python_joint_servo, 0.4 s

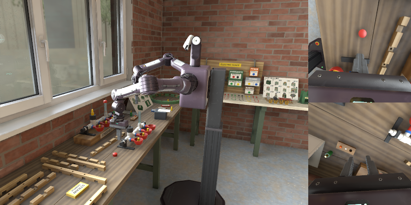R joints 115 27 -127 82 -67 25 114, 565 -192 190, 0 0 -100, -48 88 0, 32. L joints 107 63 -125 100 -69 4 34, 459 359 102, 0 0 -100, 100 -2 0, 0. Torso joints 734. Base. Camera -128 1502 692, 29 -92 -27, -95 -30 2
right.servo_j([2.003, 0.466, -2.224, 1.429, -1.175, 0.443, 1.996])
right.gripper.move(0.032)
left.servo_j([1.867, 1.099, -2.185, 1.739, -1.200, 0.074, 0.596])
left.gripper.move(0.000)
torso.move(0.734)
base.move(0.000, 0.000, 0.000)

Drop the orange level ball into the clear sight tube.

right.servo_j([1.738, 0.497, -2.176, 1.130, -1.143, 0.347, 1.737])
left.servo_j([1.867, 1.100, -2.186, 1.740, -1.199, 0.072, 0.596])
